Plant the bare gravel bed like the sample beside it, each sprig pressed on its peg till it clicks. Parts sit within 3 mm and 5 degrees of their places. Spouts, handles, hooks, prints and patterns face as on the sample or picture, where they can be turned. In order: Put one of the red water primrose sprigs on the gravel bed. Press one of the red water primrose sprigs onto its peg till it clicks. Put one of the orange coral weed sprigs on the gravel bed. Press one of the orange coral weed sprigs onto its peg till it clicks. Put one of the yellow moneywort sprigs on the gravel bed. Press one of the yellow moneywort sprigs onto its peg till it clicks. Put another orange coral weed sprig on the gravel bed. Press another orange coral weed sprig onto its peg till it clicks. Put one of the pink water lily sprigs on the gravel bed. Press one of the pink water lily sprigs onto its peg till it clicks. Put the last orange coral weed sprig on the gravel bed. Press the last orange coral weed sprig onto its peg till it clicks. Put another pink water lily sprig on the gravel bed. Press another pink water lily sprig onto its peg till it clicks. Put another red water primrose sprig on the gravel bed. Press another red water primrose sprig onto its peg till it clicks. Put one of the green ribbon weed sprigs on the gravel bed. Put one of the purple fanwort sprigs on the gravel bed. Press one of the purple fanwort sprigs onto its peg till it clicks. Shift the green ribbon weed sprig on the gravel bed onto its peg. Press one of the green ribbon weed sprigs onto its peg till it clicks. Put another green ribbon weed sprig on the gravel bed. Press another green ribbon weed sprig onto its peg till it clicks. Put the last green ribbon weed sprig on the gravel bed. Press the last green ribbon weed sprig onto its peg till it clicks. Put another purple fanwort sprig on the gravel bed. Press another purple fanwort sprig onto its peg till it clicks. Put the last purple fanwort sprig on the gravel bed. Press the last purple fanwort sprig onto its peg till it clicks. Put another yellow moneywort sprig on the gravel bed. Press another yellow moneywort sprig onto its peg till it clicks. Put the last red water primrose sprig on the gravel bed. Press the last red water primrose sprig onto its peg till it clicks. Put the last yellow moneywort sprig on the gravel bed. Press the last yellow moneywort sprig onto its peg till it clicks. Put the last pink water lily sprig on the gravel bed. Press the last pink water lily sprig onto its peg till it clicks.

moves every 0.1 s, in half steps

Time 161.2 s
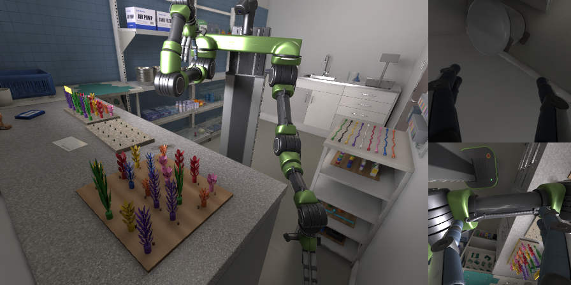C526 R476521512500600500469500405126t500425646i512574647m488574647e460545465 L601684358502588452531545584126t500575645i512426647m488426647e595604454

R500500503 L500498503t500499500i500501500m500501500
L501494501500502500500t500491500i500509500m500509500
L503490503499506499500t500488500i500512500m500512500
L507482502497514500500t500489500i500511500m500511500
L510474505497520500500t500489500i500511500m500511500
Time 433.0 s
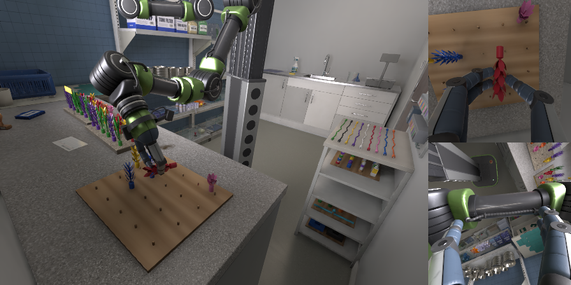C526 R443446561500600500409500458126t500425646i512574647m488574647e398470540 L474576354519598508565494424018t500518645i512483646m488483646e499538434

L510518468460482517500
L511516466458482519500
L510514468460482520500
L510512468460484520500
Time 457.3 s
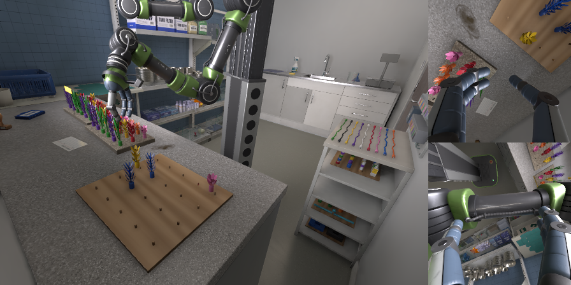C526 R443446561500600500409500458126t500425646i512574647m488574647e398470540 L431564410500600500487500401033t500525645i512475646m488475647e499549464

L590516388
L578528403498498501500
L563542423
L544552449
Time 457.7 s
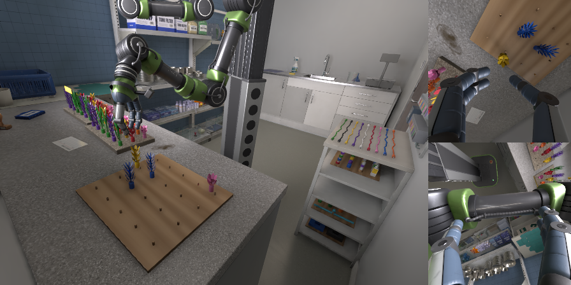C526 R443446561500600500409500458126t500425646i512574647m488574647e398470540 L443569395500600500488500401033t500526645i512475646m488475647e505551460

L526552471
L511544488
L505534496
L501522502
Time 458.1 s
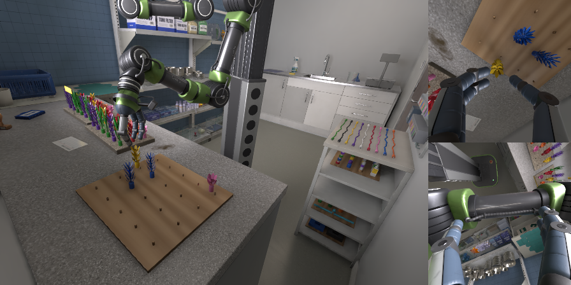C526 R443446561500600500409500458126t500425646i512574647m488574647e398470540 L444576392500600500488500401033t500526645i512475646m488475647e508552461

L501512502
hold
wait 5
L501498504
hold
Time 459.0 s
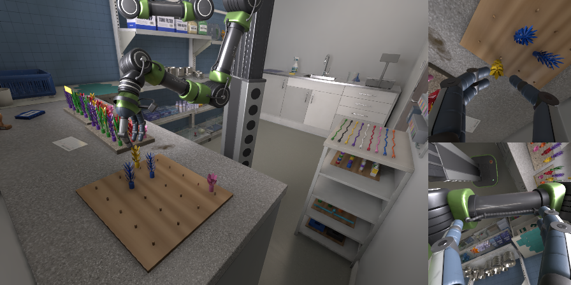C526 R443446561500600500409500458126t500425646i512574647m488574647e398470540 L444577392500600500488500401033t500526645i512475646m488475647e509552462

hold
hold
L501512504
L502526506
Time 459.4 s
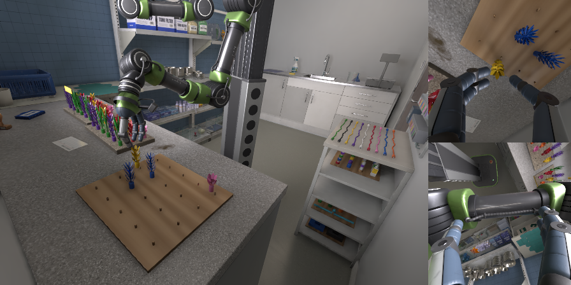C526 R443446561500600500409500458126t500425646i512574647m488574647e398470540 L444578392500600500488500401033t500526645i512475646m488475647e509552462

L502540506
L503544503t500496500i500504500m500504500
L501538502i500505500m500505500
L501526502t500496500m500505500
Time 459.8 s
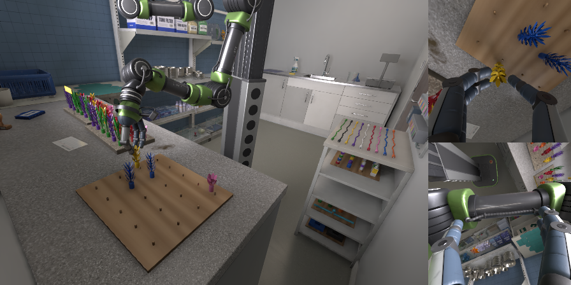C526 R443446561500600500409500458126t500425646i512574647m488574647e398470540 L444584393500600500488500401027t500522645i512479646m488479647e511553463

L501516502t500496500i500505500m500505500
Lt500496500i500505500m500505500
Lt500496500
Lt500498499i500501499m500502499
Lt500495498i500503498m500504498
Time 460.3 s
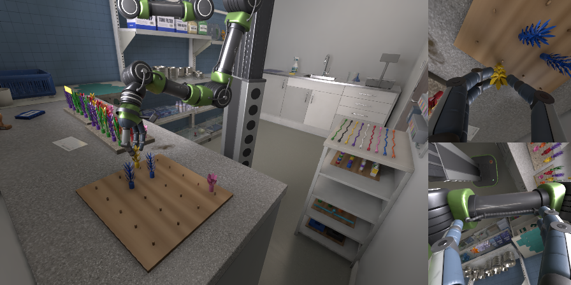C526 R443446561500600500409500458126t500425646i512574647m488574647e398470540 L444585393500600500488500401021t500520646i512482647m488482647e511553464

Lt500494497i500504498
Lt500494498i500505499m500505499
hold
Lm500505499
L501486502
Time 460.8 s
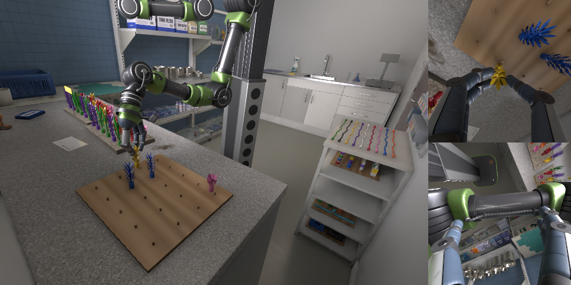C526 R443446561500600500409500458126t500425646i512574647m488574647e398470540 L444586393500600500488500401018t500518644i512483646m488483646e511553464

L501470502
L501446502
L501424502
L501400502
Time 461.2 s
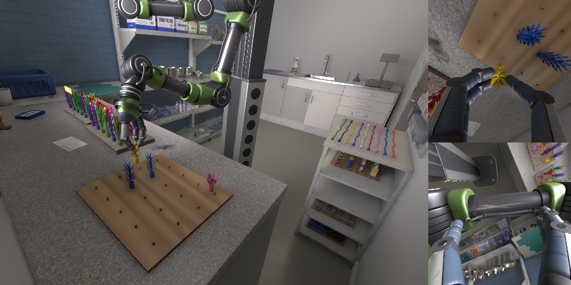C526 R443446561500600500409500458126t500425646i512574647m488574647e398470540 L444579393500600500488500401018t500518644i512483646m488483646e510552463

L498382507
L489374527t500495499
L475378551
L458398581502498499500i500504499
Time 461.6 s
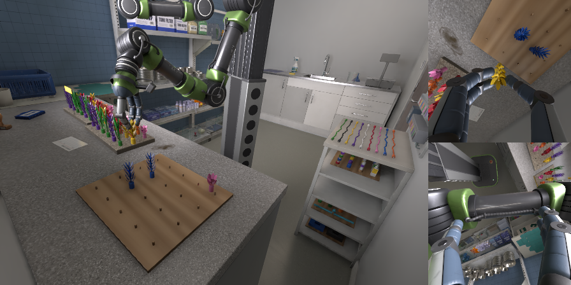C526 R443446561500600500409500458126t500425646i512574647m488574647e398470540 L443561396499600499488499401017t500518645i512483646m488483646e504550459

L443422604m500505499
L432448620i500505499
L429468628503498500500m500505498
L427482632t500495498
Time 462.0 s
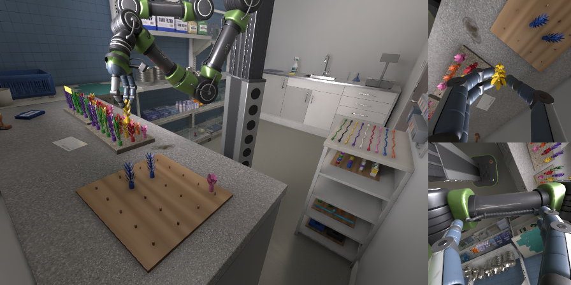C526 R443446561500600500409500458126t500425646i512574647m488574647e398470540 L433551413500600500489500401017t500518645i512484646m488484647e495548462

L428490633501498502500
L428494633498500507500
L428496633495504509500
L428496633494506512500
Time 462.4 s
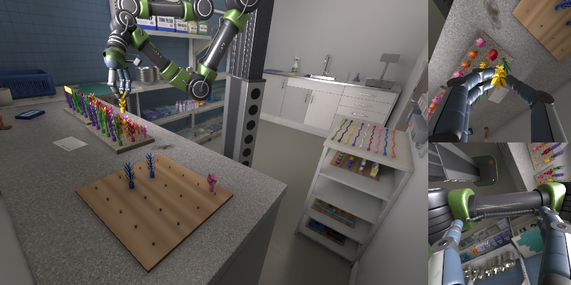C526 R443446561500600500409500458126t500425646i512574647m488574647e398470540 L421549434498600499489499401016t500517644i512484646m488484646e490547469

L428496633494506512500
L428498633497506513500
L428500633499506511500
L428508633502506509500
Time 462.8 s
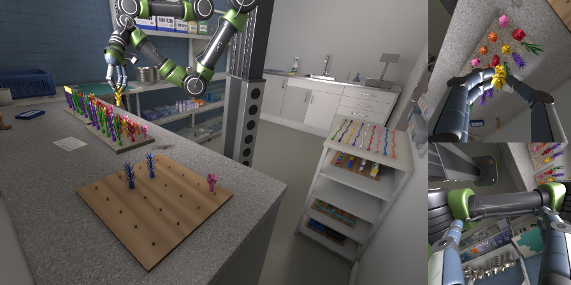C526 R443446561500600500409500458126t500425646i512574647m488574647e398470540 L409549454491600496486495401016t500517644i512484646m488484646e486545478

L428518631505504506500
L434538621506500501500
L442558606509496495500
L456576579510490490500
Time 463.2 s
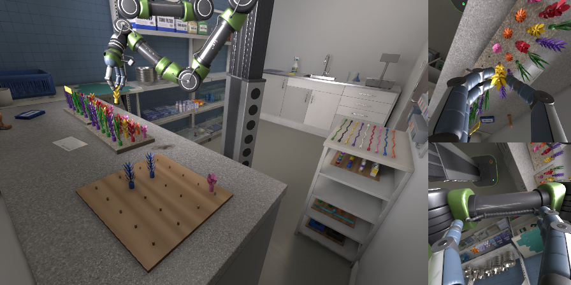C526 R443446561500600500409500458126t500425646i512574647m488574647e398470540 L397554474491600499486497401016t500517644i512484646m488484646e480542485

L471586552510486487500
L484582528507486487500
L494572512507488489500
L501554504505492493500
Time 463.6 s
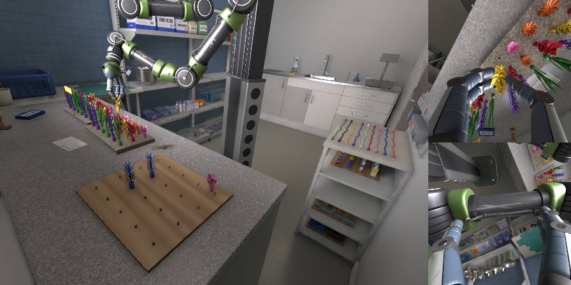C526 R443446561500600500409500458126t500425646i512574647m488574647e398470540 L393567481498600502493502400016t500517644i512484646m488484646e477540487

L504538499
L504524499
L503514497
L502506499
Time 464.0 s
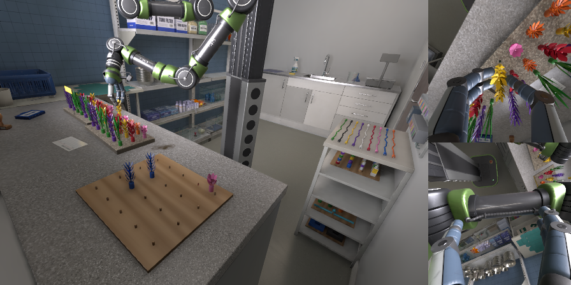C526 R443446561500600500409500458126t500425646i512574647m488574647e398470540 L394573481499600504495504400018t500518645i512483647m488483646e478540486

hold
L503500500
hold
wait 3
L503498497t500493499i500506498m500505499
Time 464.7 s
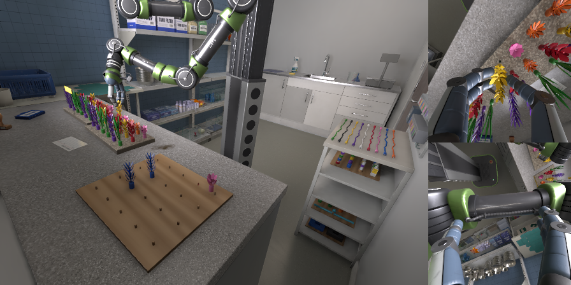C526 R443446561500600500409500458126t500425646i512574647m488574647e398470540 L394573481499600504495504400019t500519645i512483647m488483646e478540486

hold
hold
hold
L504498499
hold
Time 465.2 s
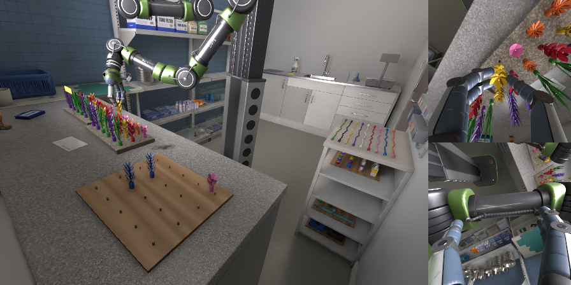C526 R443446561500600500409500458126t500425646i512574647m488574647e398470540 L394573481499600504495504400019t500519646i512483647m488483647e478540486

hold
L503520500
L503540500
L503548500
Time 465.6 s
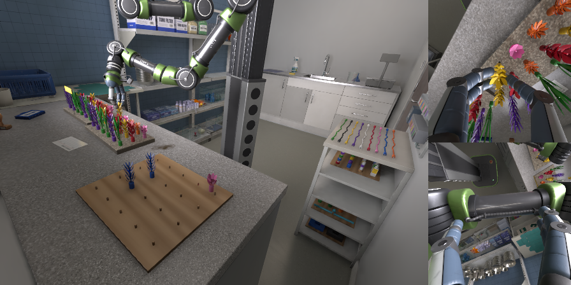C526 R443446561500600500409500458126t500425646i512574647m488574647e398470540 L394577481499600504495504400019t500519646i512483647m488483647e479540486

L503542500
L503530500
L503520500
L502512499
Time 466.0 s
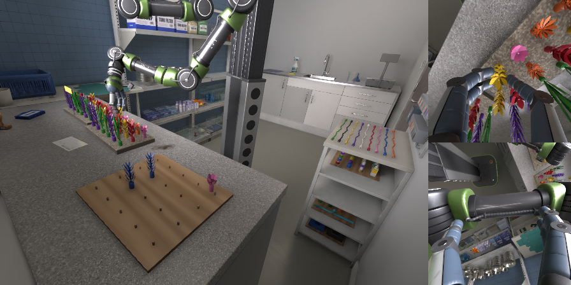C526 R443446561500600500409500458126t500425646i512574647m488574647e398470540 L394582481499600504495504400019t500519646i512483647m488483647e480541486

hold
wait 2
L503500500t500495498i500505498m500504499
Lt500498500i500502500m500501500
L504502502t500501500i500499500m500499500
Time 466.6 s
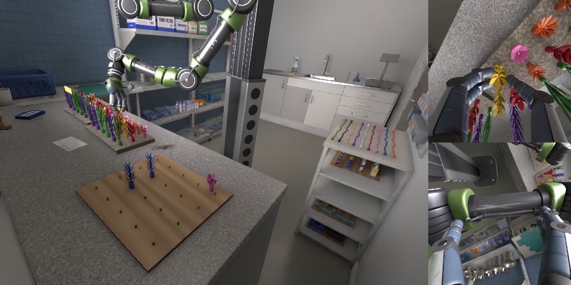C526 R443446561500600500409500458126t500425646i512574647m488574647e398470540 L394582481499600504495504400020t500519646i512483647m488482647e480541486

L503500500t500502500i500498500m500498500
L503488500t500503500i500497500m500497500
L503474500t500505500i500496500m500495500
L503462500497500500500i500495500m500495500
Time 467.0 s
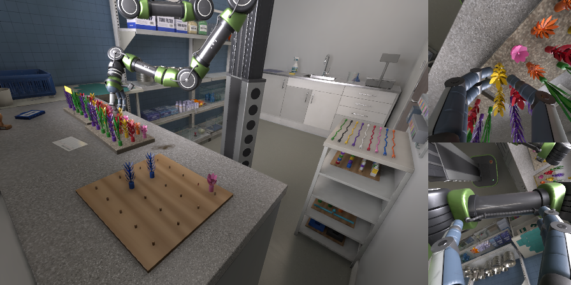C526 R443446561500600500409500458126t500425646i512574647m488574647e398470540 L394581481499600504495504400026t500522646i512480647m488479647e480541486

L503458500t500494500i500505500m500505500
L503464500t500494500i500506500m500506500
L503474500496500498500t500494500
L503484500t500494500i500506500m500506500
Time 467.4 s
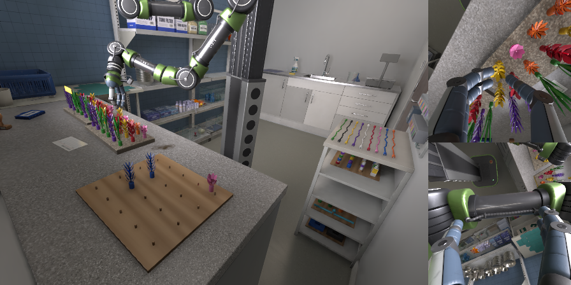C526 R443446561500600500409500458126t500425646i512574647m488574647e398470540 L394576481500600502495502400018t500518646i512483647m488483647e478540487

L500490500494500499500t500494500i500506500m500506500
L502494499t500494500i500506500m500506500
Lt500494499i500506499m500506499
L503500500t500494500i500506500m500506500
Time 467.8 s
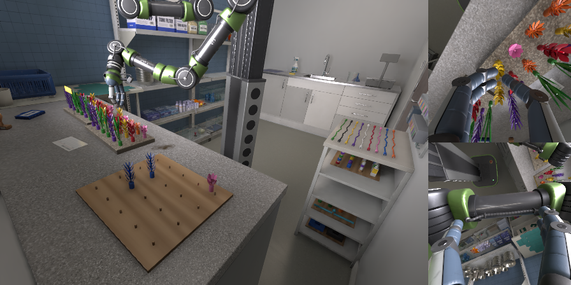C526 R443446561500600500409500458126t500425646i512574647m488574647e398470540 L394575481500600500495500400005t500512646i512490647m488489647e478540487

L503504500t500494500i500506500m500506500
L503506500i500505500m500505500
L503508500t500496499i500503499m500503499
L503508500t500493497i500506498m500506498
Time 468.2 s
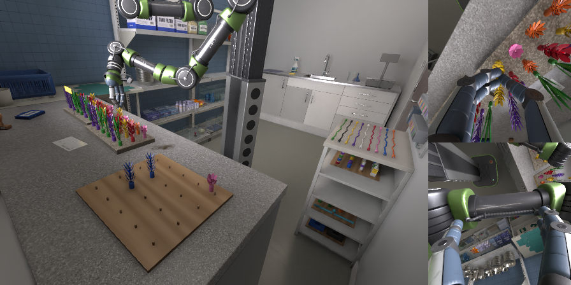C526 R443446561500600500409500458126t500425646i512574647m488574647e398470540 L394575481500600500495500400000t500506646i512495647m488495647e478540487

L503510500t500492496i500507497m500507497
L503514500t500494497i500506498m500505498
L503518500t500499500i500501500m500501500
L504522502t500499500i500501500
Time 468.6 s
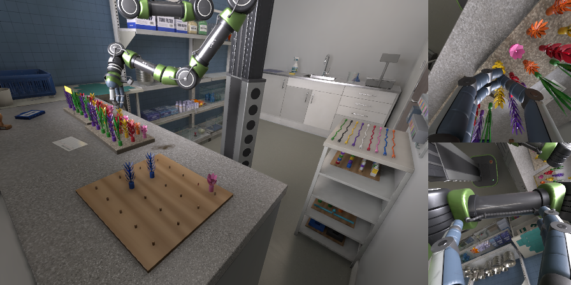C526 R443446561500600500409500458126t500425646i512574647m488574647e398470540 L393577481500600500495500400000t500504645i512497646m488496646e478540487

L504526502t500496499i500503499m500503499
L504528502t500493497i500505498m500505498
hold
Lt500492496i500506497m500506497
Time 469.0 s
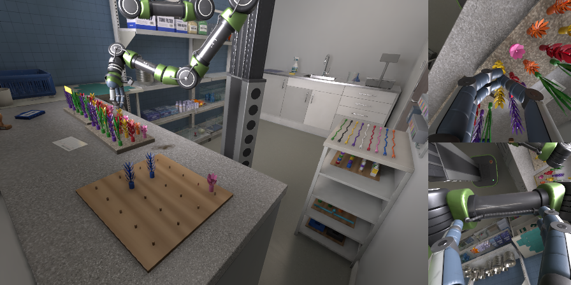C526 R444446561500600500409500458126t500425646i512574647m488574647e398470540 L394577481499600499495499400000t500504644i512497646m488497646e478540487

Lt500491496i500507497m500507497
hold
hold
L504510502
L506494501t500498498i500500499m500499499
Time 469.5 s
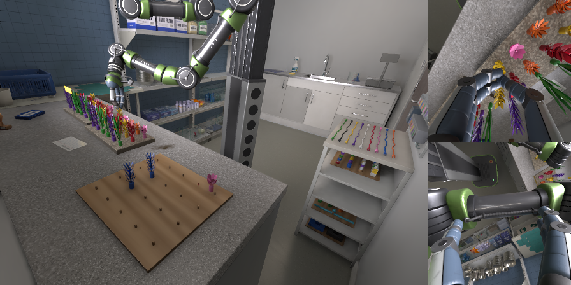C526 R443446561500600500409500458126t500425646i512574647m488574647e398470540 L393577481499600499495499400000t500504644i512497645m488497645e478540487

L509474495t500512501i500487501m500487501
L518456488t500518501i500481501m500481501
L542452463t500520502i500484501m500481501
L569464439500498500500i500487501
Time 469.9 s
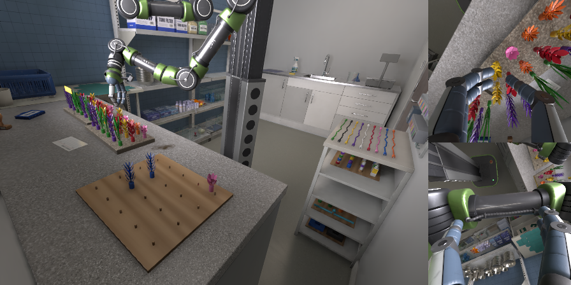C526 R442446562500600500409500458126t500425646i512574647m488574647e398470540 L396572479500600500495500400024t500522645i512481646m488480646e479541487

L589484417
L601496402
L606504396500498500500
L607506394
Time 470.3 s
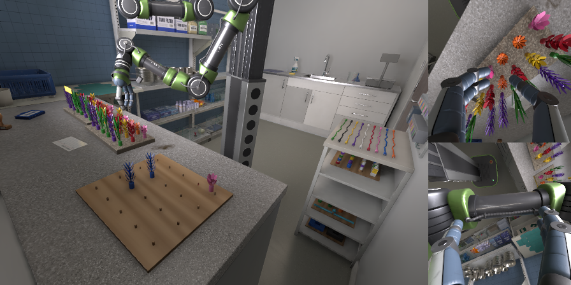C526 R443446561500600500409500458126t500425646i512574647m488574647e398470540 L412571463500600500496500400033t500525646i512476647m488476646e491548481

L609506396499496498500
L610506397
L611506396
L611506396500498500500
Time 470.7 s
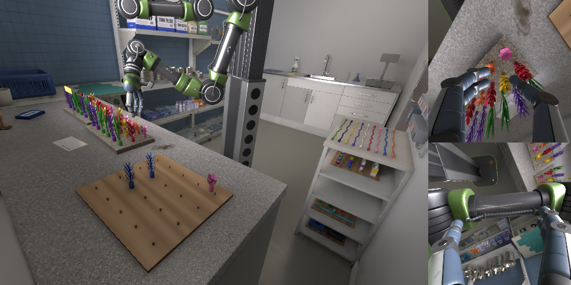C526 R443446561500600500409500458126t500425646i512574647m488574647e398470540 L429572447500600500497500400033t500525646i512476647m488476646e505553477

L610506395
L609506396500496500500
L607504394
L609504396
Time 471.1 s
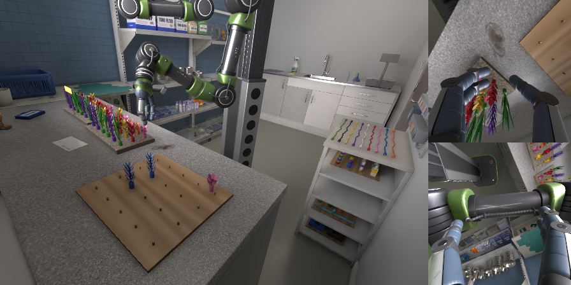C526 R443446561500600500409500458126t500425646i512574647m488574647e398470540 L445573430500600501499501400033t500525646i512476647m488476646e517555475

L609506396497496500500
L610506397
L610506397
L609506396499496498500
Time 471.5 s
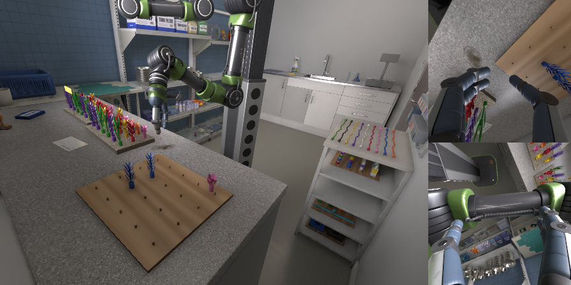C526 R443446561500600500409500458126t500425646i512574647m488574647e398470540 L462575414500600500500500400033t500525646i512476647m488476646e525556476

L609506396
L609506396
L610506397
L610506397497498500500
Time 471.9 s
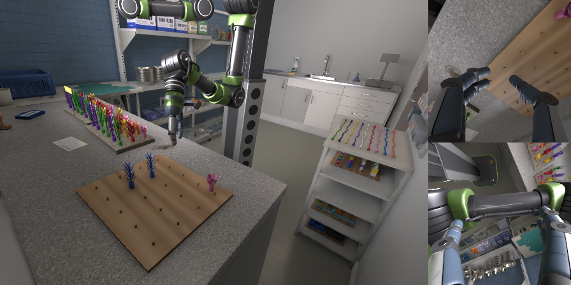C526 R443446561500600500409500458126t500425646i512574647m488574647e398470540 L479576397500600501501501400033t500525646i512476647m488476646e527556476

L609504396497496500500
L609504396
L606504398
L604506402
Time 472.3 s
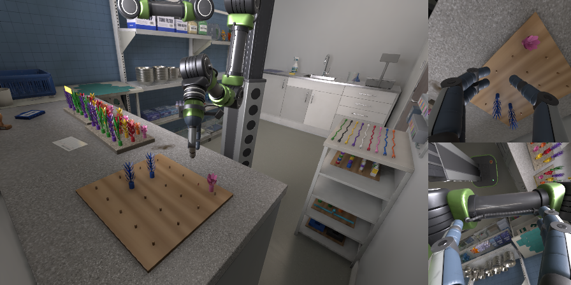C526 R443446561500600500409500458126t500425646i512574647m488574647e398470540 L496577380500600500503500400033t500525646i512476647m488476646e526556472

L594504410
L582506423499498498500
L561516445
L539526466
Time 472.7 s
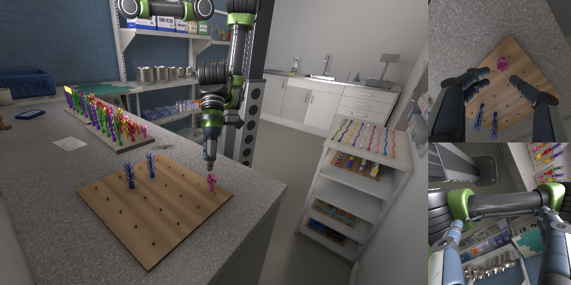C526 R443446561500600500409500458126t500425646i512574647m488574647e398470540 L508578368500600500504500400033t500525646i512476647m488476646e526555464

L521530485
L511526494
L506518501
hold
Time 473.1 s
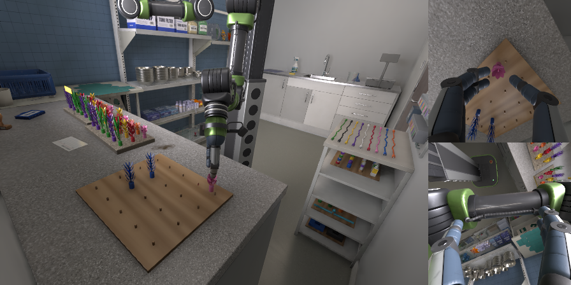C526 R443446561500600500409500458126t500425646i512574647m488574647e398470540 L510583367500600500504500400033t500525646i512476647m488476646e527555464

L501504502
hold
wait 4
L501498504
L499498506
